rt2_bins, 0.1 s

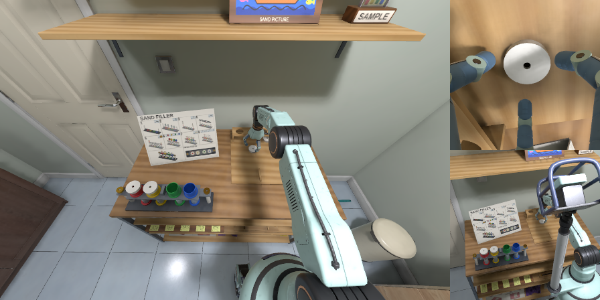R 690 26 51, 0 0 -100, -73 68 0, 70, tips 0 -43 147, 37 22 147, -37 21 147. Base. Head 0 50. Camera 45 210 768, 64 0 -77, 0 -100 0

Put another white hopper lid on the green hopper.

0 127 127 122 128 128 128 129 128 128 128 128 128 128 128 128 128 128 128 128 128 128
